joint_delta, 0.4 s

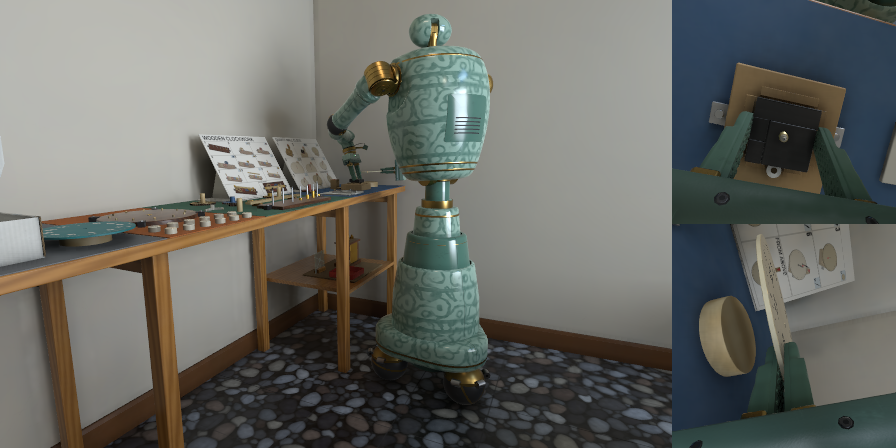R joints 19 8 -11 71 115 -39 3, 588 -104 887, 74 67 -6, 5 3 100, 3. L joints 64 14 -69 57 110 -110 110, 506 100 862, -26 -15 -95, -59 81 4, 55. Torso joints 378. Base. Camera -1364 1101 983, 89 -42 -17, -43 -90 -2

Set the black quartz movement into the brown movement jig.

R500499501500502498498497 L496499505494500506489494 B500500500
